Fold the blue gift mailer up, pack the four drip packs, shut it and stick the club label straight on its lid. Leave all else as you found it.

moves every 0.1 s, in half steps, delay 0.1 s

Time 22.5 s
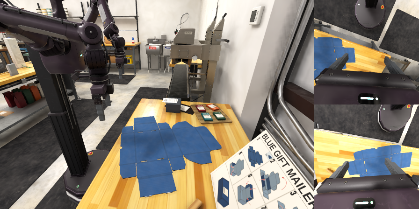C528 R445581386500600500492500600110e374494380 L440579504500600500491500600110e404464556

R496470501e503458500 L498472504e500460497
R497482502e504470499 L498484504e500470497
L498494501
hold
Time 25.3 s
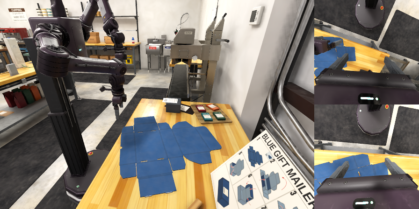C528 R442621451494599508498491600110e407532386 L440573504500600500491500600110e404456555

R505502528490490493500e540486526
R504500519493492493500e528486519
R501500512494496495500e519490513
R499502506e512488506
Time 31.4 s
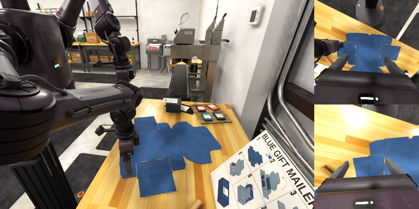C528 R471621355500600500484500599110e449530290 L464573402500600500485500599110e425456451

R500508502500500500460 L513540532506464499482
R499514504500500500460 L529580561514426500500
R501518504500500500460 L532594567516414498500e567564512
R502518502 L527592563515414494500e573584537
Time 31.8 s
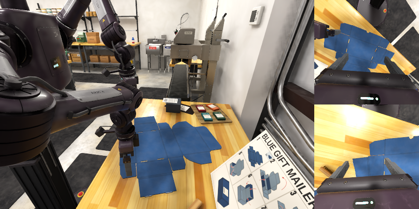C528 R471623356500600500484500599106e450531290 L468584410498600507451493587109e431462450

R500518502500500500460 L518590557513414492500e569598551
R497516504500500500460 L511586548514414490500e558602547
R497516504502500498460 L505584535512414488500e542592528
R498516502502500498460 L501584522508412487500e531586523
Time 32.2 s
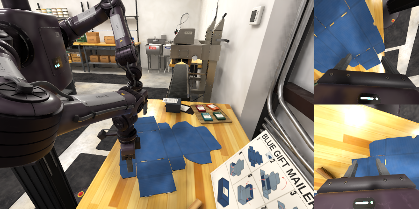C528 R472626356499600500484500599048e450532291 L473604422496599516407490537092e447484459

R498518498500500500460 L497580508504414486500e523586522
R500518500 L494578499502414486500
R500516502 L490576488500412488500
R497516504 L487570478496412489500
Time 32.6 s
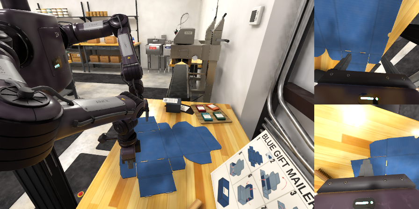C528 R472630356500600501484499599000e450534291 L472621423494599516404499471092e453504463

R496518501 L485562467493414491500
R498518502 L485556461491414493500
R498516500 L486550458490412497500
R498516500 L490544456488412498500
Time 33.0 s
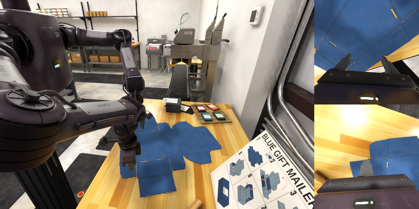C528 R472633356500600501483499599000e450535292 L469635415492599506444501417092e453520465

R500518500 L496536457488414500500
R498518502 L500530462488414502500
R498516502 L505524466489414506500
R498516500 L512518471489412508500e487530516
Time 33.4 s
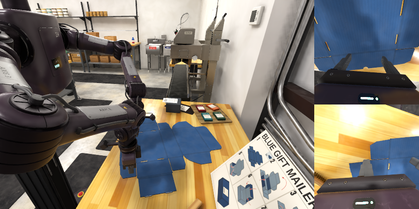C528 R472637356499600501484499599000e450537292 L469642406491599492507493401092e451534468

R498516500 L519514479489414508500
R496518499 L526510486488414510500
R496518499 L533508499488414512500
R498516502 L537506510488414512500
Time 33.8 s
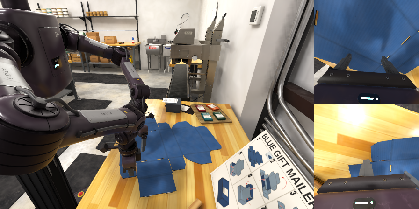C528 R472641355499600501484499599000e450538293 L474644401493597478568489428092e447542472

R498516500 L543504523490414513500
R496516499 L546504533490416515500
R496516497498500498500 L541504538490428513500
R496512499 L535502538492442511500
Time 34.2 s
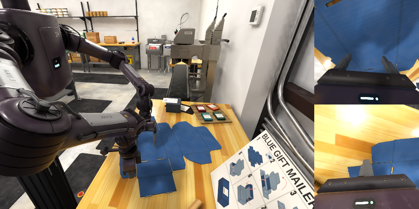C528 R471644355500600501484499599000e449540293 L484645407500595469599494485092e441549480

R496510499 L527500534495454507500
R498508500 L518502527497468506500
L510502516497484504500
hold
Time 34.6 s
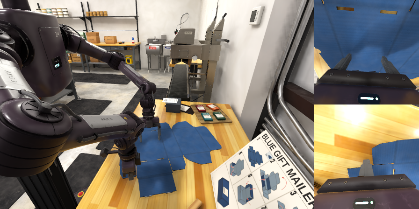C528 R471646355500600500484500599000e449540294 L490645413505594466599500516092e437552484

hold
hold
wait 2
L496502501
hold
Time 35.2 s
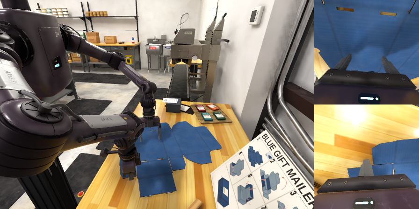C528 R471646355500600500484500599000e449540294 L490645414505594466599501516092e437552485

L496504501
hold
hold
R497512504 L500512500
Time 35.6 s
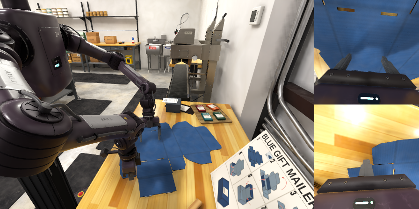C528 R471645355500600500484500599000e449540294 L490645414505594466599501516092e437552485

R497524506 L500522500
R497530508 L498526500e508498489
R495528509 L502524500
R496516514 L500516500
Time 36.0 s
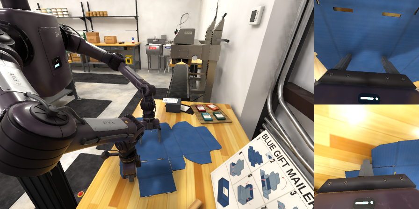C528 R471650356500600500484500599000e450543296 L490649413505594466599500516092e437553483

R495506518
R498504514 L498516500502500500500
R499500510
R499492508e507484497
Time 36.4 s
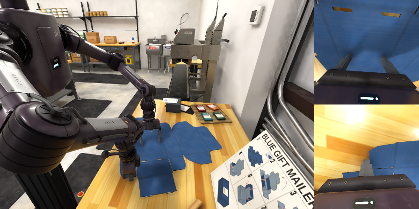C528 R470651357500600499484501599000e451544297 L490649413506594466599500516092e438553482

R499482508
R498476512
R498474514
R497472518508500501500
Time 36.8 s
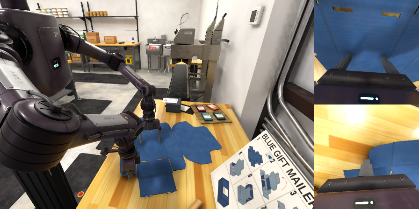C528 R470647358501600499484501599000e451542297 L490649413505594467599500516092e438553482

R497472522514500502500
R496472528520500503500
R495474532524498504500
R495478536528498504500
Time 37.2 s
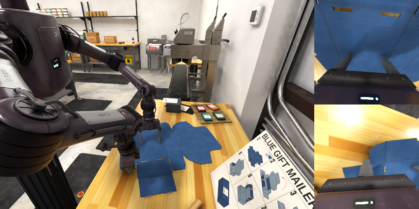C528 R470640361499600509484491598000e449539293 L490649413505594467599500516092e438553482

R494482538530500504500
R494488540530500504500
R495490536528500504500
R494496540524500504500
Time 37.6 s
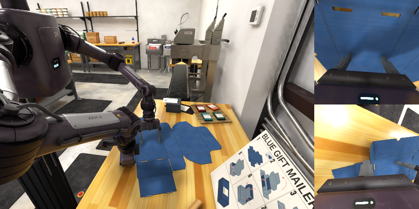C528 R469636368496596529484471594000e445538288 L490649413505594466599500516092e438553482

R491504545520500503500
R491512547514500502500
R493520547508500501500
R493528546e522514528
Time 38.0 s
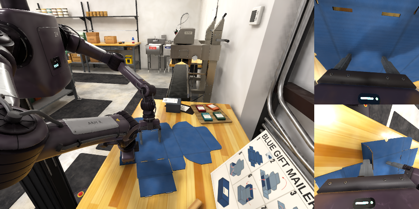C528 R467637377494591541485459590000e444540288 L490649413505594467599500516092e438553482

R492536541
R495536536500500500500
R494532529
R496530528
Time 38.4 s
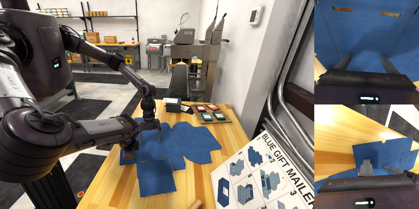C528 R466644386493591542485458589000e448546295 L490649413505594466599500516092e438553482

R496528526
R498518516
hold
hold
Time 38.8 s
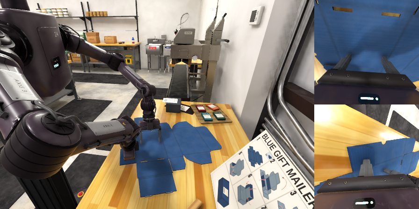C528 R465648389493591541485458590000e449549299 L490649413505594467599500516092e438553482

R498464498496500499500
R499420490490500499500
R511406479486500498500e515442482
R524418471484500498500e520444491
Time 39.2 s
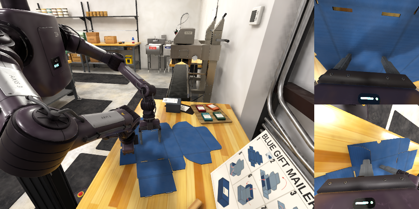C528 R465637388494593537484463591000e450546297 L490649413506594466599500516092e438553482

R556452466484500498500e522458503
R584484462484500500500e526472518
R597502462486500500500e528476526
R598506464486500498500
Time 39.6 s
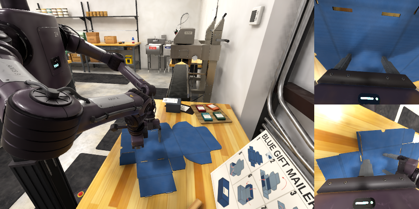C528 R480628381496596526484474595000e454538298 L490649413505594466599500516092e438553482

R596508464486500498500
R596508464486500498500
R596510464486500496500
R596512464486500496500
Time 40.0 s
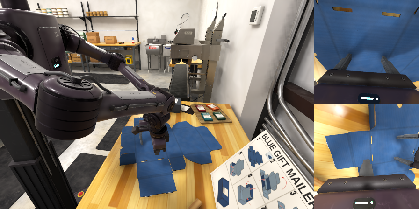C528 R501629373497599516483484597000e460535306 L490649413505594466599500516092e438553482

R590522465484500498500
R584538466484500498500
R562564475484500496500
R537582481486500496500
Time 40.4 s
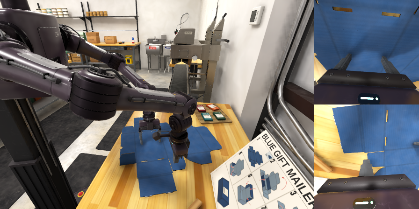C528 R521635365498600505483495598000e466536321 L490649413505594466599500516092e438553483

R518556490492500497500
R505522497
hold
hold
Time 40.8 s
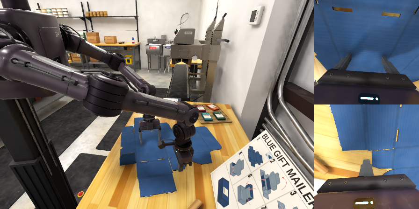C528 R524645364500600501483499599000e467541333 L490649413506594466599500516092e438553483

hold
hold
R500504500
R502504500
R502504500
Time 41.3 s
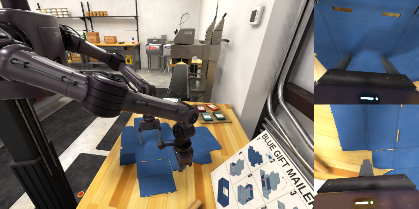C528 R524645364500600500483500599000e467542333 L490649413506594466599500516092e438553483

hold
hold
hold
R500512502 L498514500
R499524504 L500512500
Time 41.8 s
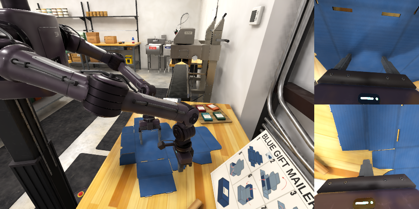C528 R525645364500600500483500599000e467542333 L490649413506594466599500516092e438553483

R499528506
R501524508 L502510500
R498516512
R498508516
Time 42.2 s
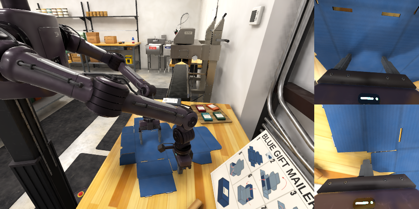C528 R524650365500600500483500599000e466545338 L491649413505594466599500516092e438553482

R499500510
R499496504500500500500
R499490504
R499484506
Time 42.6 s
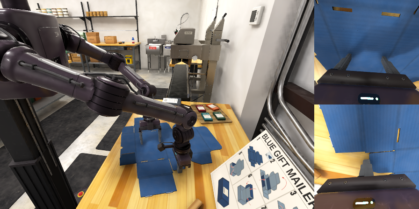C528 R524650366500600500483500599000e466545340 L491649413505594467599500516092e438553482

R499478508e510472487
R496474512
R496472516506500501500
R495472519514500502500
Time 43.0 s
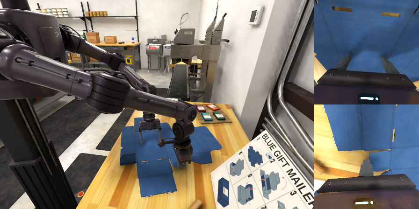C528 R524645367500600500483500599000e467541337 L491649413506594467599500517092e438553482

R495474523520500503500
R494476527522500503500
R493480531526500504500
R493482535528498504500
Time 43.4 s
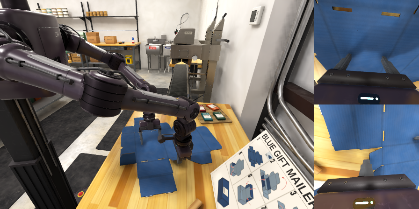C528 R524639371498599513484486598000e467539329 L491649413506594467599500517092e438553482

R492486537530498504500
R493490535527500506500
R492496539523500505500
R491504545520500503500
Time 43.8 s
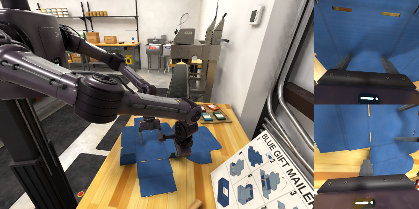C528 R523635379494594533484466593000e466540325 L491649413506594466599500517092e438553482

R491514547514500502500
R491522545508500501500
R491528545
R494534544
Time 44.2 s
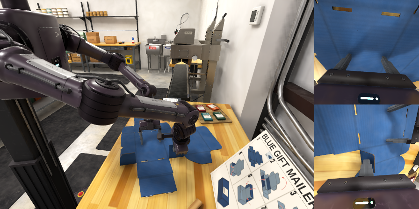C528 R521639389493591542485458589000e465543328 L491649413506594466599500517092e438553482

R493534535
R494532529
R496530526 L498510500500500500500
R494528525
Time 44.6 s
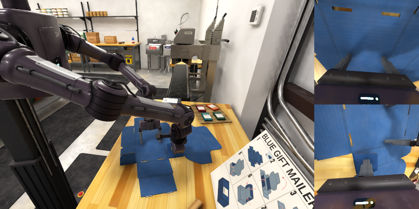C528 R520645396493591542485458589000e465547338 L491649413506594466599500517092e438553482

R496518516
hold
hold
R500462500500500500540 L499478508503478505460
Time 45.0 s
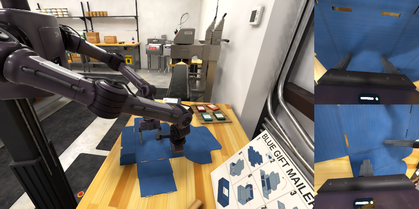C528 R519648399493591542485458589000e464549343 L491649413506594466599500517092e438553482

R498420498500498498540e517454426 L501448520507458509460
R484406498501486492540 L509444538507450509460
R459422502502470488540 L510464552507450509460
R446450510501456482540 L516482567507450509460
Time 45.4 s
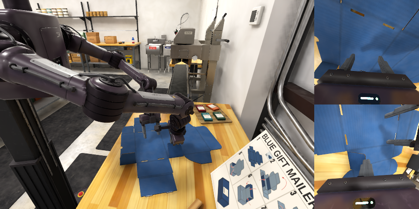C528 R517632399493591541477458588006e466542330 L492640420509596473589505546064e436551488

R437480517501448478540 L523494578506450511460
R434498521501444478540 L528500585506450511460
R438502521501442478540 L528500583508450511460e503482508
R443504518502442476535 L526498581509450509466e507480505
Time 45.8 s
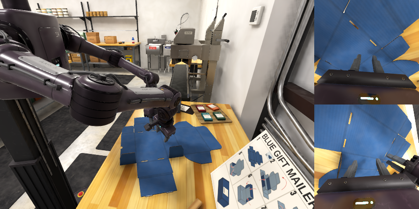C528 R503628403492592539438465570064e465539321 L498638437510598482564508576026e434550492

R447508516502444476500 L524498580509450509500
R453518517502444476500e509484509 L523498580507450509500
R463528519502444476500 L523498578507450509500
R477540519499444478500 L521504576508450511500
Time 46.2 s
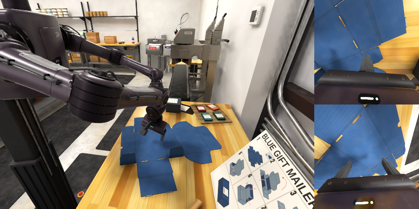C528 R493630406493593537409479535092e466537320 L503637455508599491530506595000e435547493

R489554519499444478500 L520512568508450511500
R497562518502444476500 L515532551509452509500
R502560514501446478500 L506548531507454509500
R501536508502466486500 L498536514505472505500
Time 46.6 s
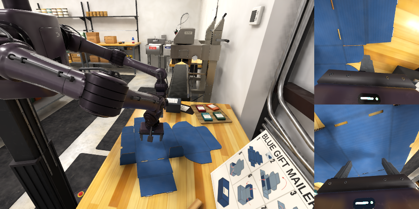C528 R491642411494594534400496493092e467539328 L507642469501600498492502600000e438547487

R498512502
R496502497
L496500497500500500500
hold
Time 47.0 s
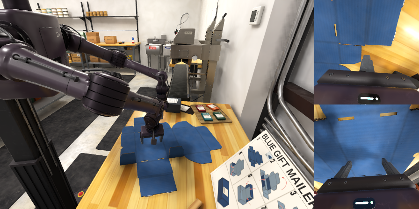C528 R491645411494594534401500483092e467540331 L507645470500600500483500599000e440549483

hold
hold
hold
R496500499
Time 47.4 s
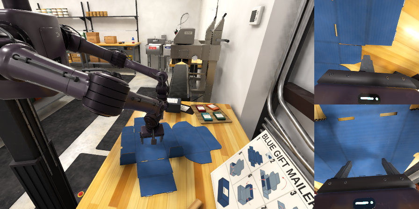C528 R491645411494594534401500483092e467540331 L507645469500600500483500599000e440549483

R496498497
hold
hold
hold
R498514502 L498512500
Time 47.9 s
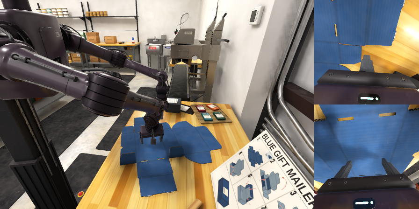C528 R491644411494594534401500483092e467540331 L507645469500600500483500599000e440549483

R495524503 L496522497
R495528503 L496526497
R500524502 L497524495
R498516500 L498516488
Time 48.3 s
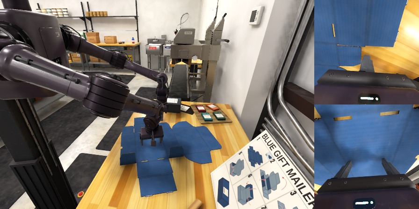C528 R491648412494594534401500483092e467542333 L507649469500600500483500599000e441550480

L500506484
L502500488
L502496498
L500488498
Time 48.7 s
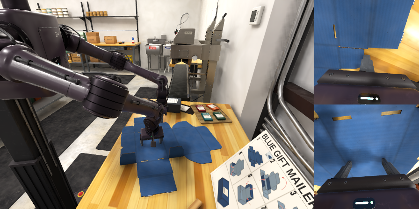C528 R491649412494594534401500483091e466543333 L507650467500600500483500599000e441551477

L501482496
L501478494
L501474490
L502472486494500499500
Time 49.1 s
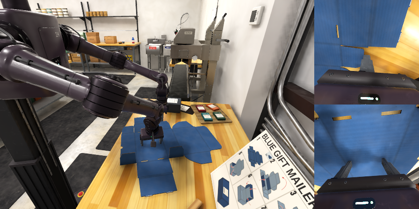C528 R491649412494594534401500483091e466543333 L507647467500600500483500599000e441550480

L503472482486500498500
L503474478482500495500
L504476474479500495500
L504478470474500496500
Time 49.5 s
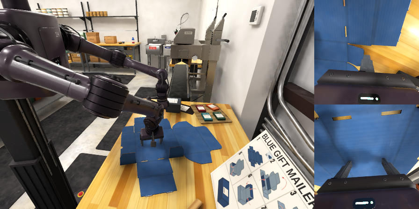C528 R491649412494594534401500483091e466543333 L508641464501600493483508598000e439548485

L505482468472500496500
L505486466472500496500
L506490462473500494500
L506498456475500494500
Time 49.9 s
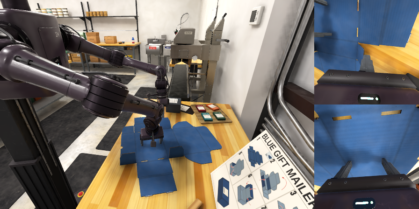C528 R491649412494594534401500483091e466543333 L509636459504596474484527595000e437549489

L507510451480500497500
L506522444486500498500
L506534446e514504472
L509530453498500500500
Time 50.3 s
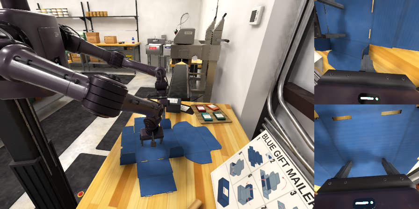C528 R491649412494594534401500483091e466543333 L510636449507591459485541590000e436552487

L506532458
L503532464
L502532470
L502530472
